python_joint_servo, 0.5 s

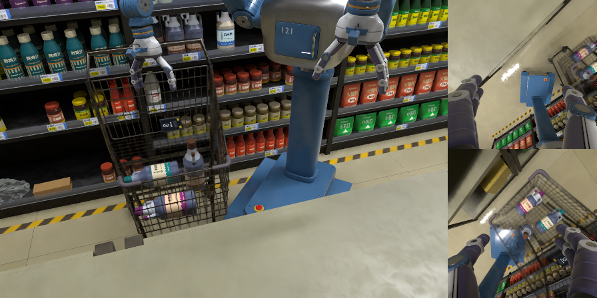R joints 150 19 88 -9 -58 79, 577 -312 1030, 5 14 -99, 10 -99 -14, 109, tips 0 -64 146, 12 63 147, -12 63 147. L joints 157 5 78 -4 -78 89, 567 258 1157, 0 0 -100, 0 -100 0, 126, tips 0 75 145, 12 -74 147, -12 -74 147. Torso joints 685. Camera 1337 375 1499, -70 -41 -59, -49 87 -3
right.servo_j([2.623, 0.338, 1.540, -0.164, -1.015, 1.374])
right.gripper.move(0.109)
right.move_thumb(0.000, -0.064, 0.146)
right.move_index(0.012, 0.063, 0.147)
right.move_middle(-0.012, 0.063, 0.147)
left.servo_j([2.739, 0.080, 1.354, -0.074, -1.368, 1.550])
left.gripper.move(0.126)
left.move_thumb(0.000, 0.075, 0.145)
left.move_index(0.012, -0.074, 0.147)
left.move_middle(-0.012, -0.074, 0.147)
torso.move(0.685)

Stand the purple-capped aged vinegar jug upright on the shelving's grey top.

right.servo_j([2.440, 0.425, 1.620, -0.035, -0.712, 1.428])
right.gripper.move(0.110)
right.move_thumb(0.000, -0.064, 0.145)
left.servo_j([2.738, 0.081, 1.353, -0.075, -1.368, 1.550])
